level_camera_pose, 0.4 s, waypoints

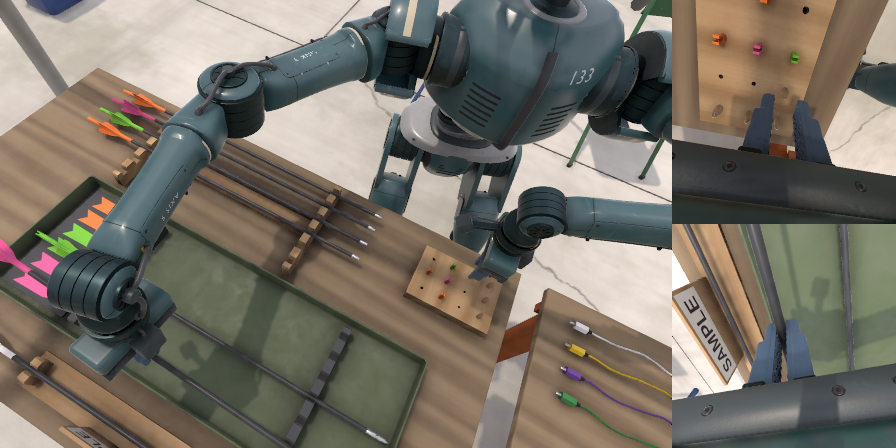R -225 582 104, -7 99 -13, 49 15 86, 7. L 338 641 281, 0 100 0, 47 0 88, 20. Base. Camera 1517, 8 87 49, 100 -9 0
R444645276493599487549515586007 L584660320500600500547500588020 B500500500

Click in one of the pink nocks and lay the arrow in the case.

R444663275493599487546515588000 L585660320500600499546501589020
